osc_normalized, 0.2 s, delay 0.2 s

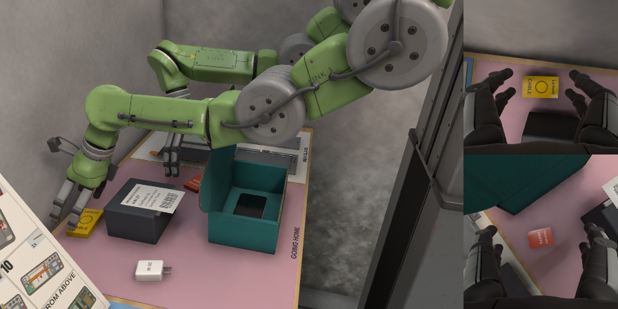R 414 -77 877, -35 24 -91, 56 83 0, 126, tips 18 -78 144, 18 78 145, -18 77 145, -18 -77 145. L 614 131 858, 42 4 -91, 9 -100 0, 91, tips 18 53 146, 18 -53 147, -18 -53 147, -18 53 147. Base. Camera 172 664 1342, 18 -85 -50, -97 -22 3

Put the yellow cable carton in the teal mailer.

[0.000, 0.000, 0.000, 0.000, 0.000, 0.000, -0.75, 0.000, 0.017, 0.001, 0.000, -0.042, 0.004, 0.000, -0.050, 0.003, 0.000, 0.048, 0.004, 0.011, 0.005, -0.064, 0.000, 0.000, 0.000, -0.43, 0.000, 0.000, 0.000, 0.000, 0.000, 0.000, 0.000, 0.000, 0.000, 0.000, 0.000, 0.000, 0.000, 0.000, 0.000]
